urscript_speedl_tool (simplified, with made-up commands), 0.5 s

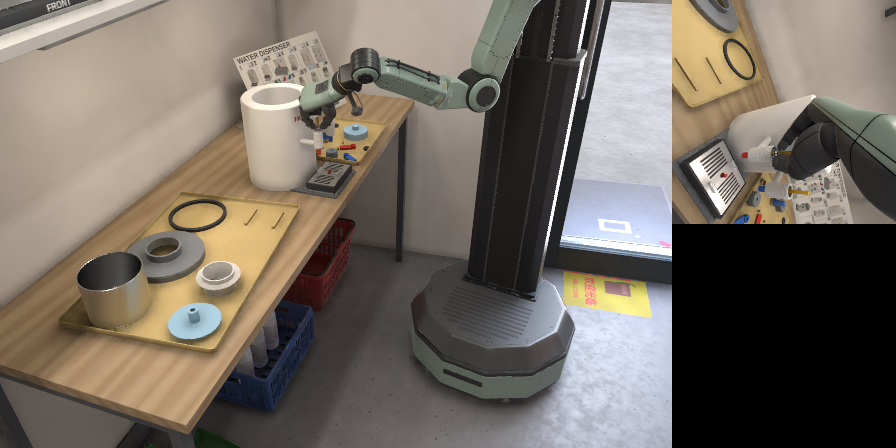R -76 669 1529, -3 86 51, -99 -8 7, 2, tips 20 40 149, 22 69 150, 8 54 76, -13 51 67. Base. Camera 1683, -2 55 83, 100 4 0

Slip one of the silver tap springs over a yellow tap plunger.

speedl(in_tool([-0.019, 0.003, -0.035, 0.00, 0.00, 0.00]), a=5)
rq_move(239)
set_thumb([0.000, -0.014, 0.001])
set_index([-0.001, 0.013, 0.001])
set_middle([0.000, 0.000, 0.000])
set_ring([0.000, 0.000, 0.000])
set_base([0.000, 0.000, 0.000])
